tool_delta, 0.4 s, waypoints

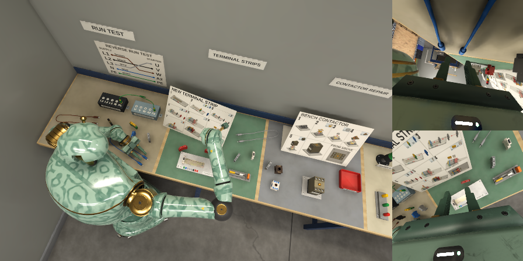R 122 1102 459, 10 93 37, 83 13 -55, 34. L -278 1374 451, 68 55 -49, 58 1 81, 34. Base. Camera 1415, 3 91 42, 100 -4 0

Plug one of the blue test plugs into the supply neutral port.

R500500500 L508507511499500499500 B500500500
